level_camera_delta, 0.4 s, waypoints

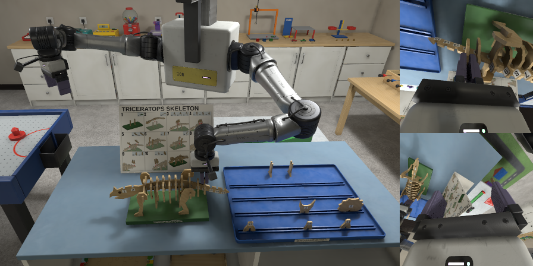R -514 394 935, 0 100 0, -73 0 69, 94. L 19 666 748, 1 100 0, -100 1 -5, 5. Base. Camera 813, 0 53 84, 100 0 0

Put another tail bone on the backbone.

R500500500 L500510500500500500495 B500500500
